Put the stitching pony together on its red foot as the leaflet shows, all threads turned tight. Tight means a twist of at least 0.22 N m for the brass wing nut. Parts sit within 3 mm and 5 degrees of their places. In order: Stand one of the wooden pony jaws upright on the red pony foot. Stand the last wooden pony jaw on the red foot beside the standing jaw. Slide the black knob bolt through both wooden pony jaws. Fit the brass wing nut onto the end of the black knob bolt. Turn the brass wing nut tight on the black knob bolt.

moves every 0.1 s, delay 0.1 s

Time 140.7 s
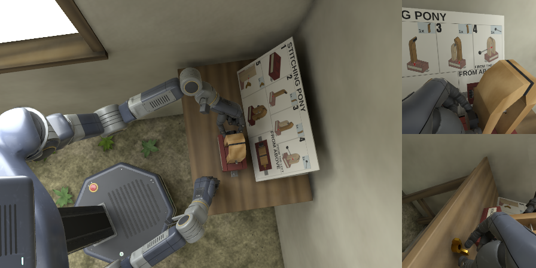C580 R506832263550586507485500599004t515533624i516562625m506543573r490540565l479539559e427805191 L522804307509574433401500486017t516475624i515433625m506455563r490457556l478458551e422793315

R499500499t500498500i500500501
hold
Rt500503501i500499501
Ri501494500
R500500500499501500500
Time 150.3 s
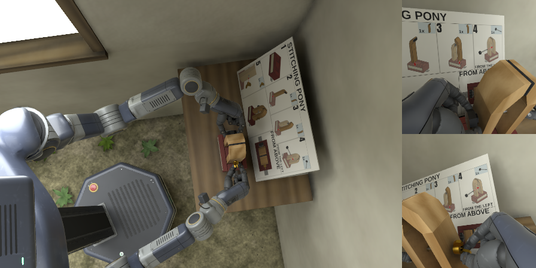C580 R526808279508551586598482502000t514541624i516554625m506545562r490543556l478542551e431805194 L522804307509574433401500486016t516474624i515432625m506455563r490457556l478458551e422793316

R498499500498500510500
R498499500499500510500
R498499500499500510500
R498499500498500510500
R499499500498500510500
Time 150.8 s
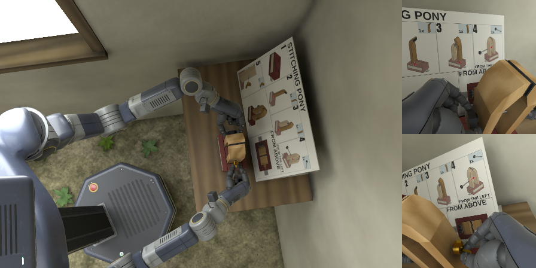C580 R525809279498553585600502502000t514541624i516554625m506545562r490543556l478542551e435805197 L522804307509574433401500486016t516474624i515432625m506455563r490457556l478458551e422793316

R499499500499500511500
R498499500499500511500
R498499500498500511500 L499499499500499500500
R498499500498500513500
R498499499498500515500
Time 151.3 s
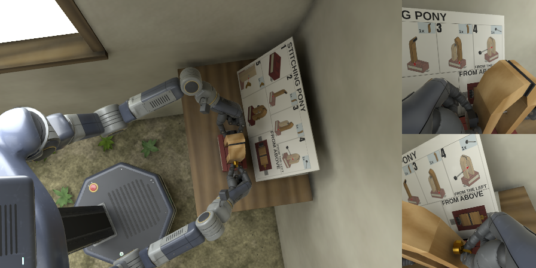C580 R525808279487554583597523501000t514541624i516554625m506545562r490543556l478542551e441805200 L522804307509574433401500486016t516474624i515432625m506455563r490457556l478458551e422793315

R499498498498500510500
R499499497499500504500
hold
Lt502482495i502520494
hold
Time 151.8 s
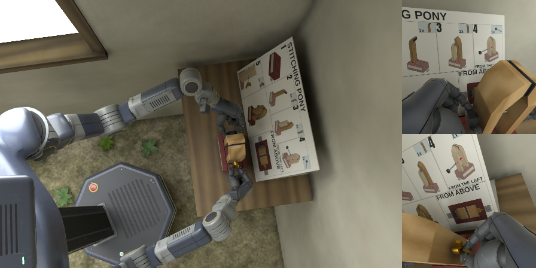C580 R524808278479553582593537500000t515541624i516554625m506545562r490543556l478542551e446804203 L522804307509574433401500486016t516474624i515432625m506455563r490457556l478458551e422793315

hold
Rt502506498i501494498 L499499500500499499500
R499499500t499500500i500500501 L499499500501498499500
Rt500498500i500502500 L499499500501498500500
R499500497t500497500i500502499 L499499500501498500500
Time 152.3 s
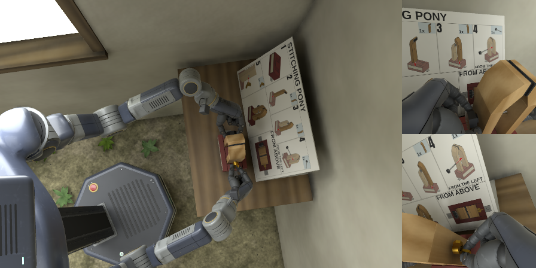C580 R524808278479553582593537500000t515540624i516556626m506545562r490543556l478542551e446804203 L522804307510574434401500485016t516475624i515432625m506455563r490457556l478458551e421794315

R501500492504501505500t501496500i500503499
R503499488509502512500t500492500i499507499m500500502r500499502l500499501
R504499488519504525500t500492500i499508499m500497504r500496504l501497503
R504500492528506538500t500493500m500499505r500499505l500499504
R504500496530507541500i499503500m500499508r500499503l500499503
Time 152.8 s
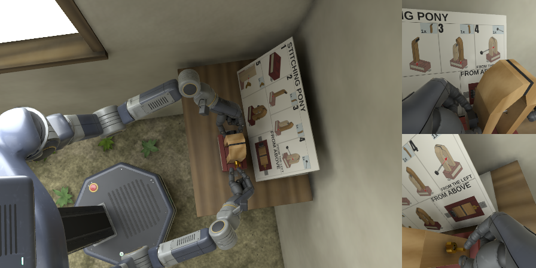C580 R525807275473534590583555505006t515533624i516563625m507545564r490542557l478541552e447804203 L522804307511575435401500483016t516475624i515432625m506455563r490457556l478458551e421794315

R502499500527506537500r500500506l500501504
R499498506517504522500i500499500m500500505l501499505
R497498511505502510500i500498500r500499505
R496500509497500520500m500500502r500500502
R497500504494499537500
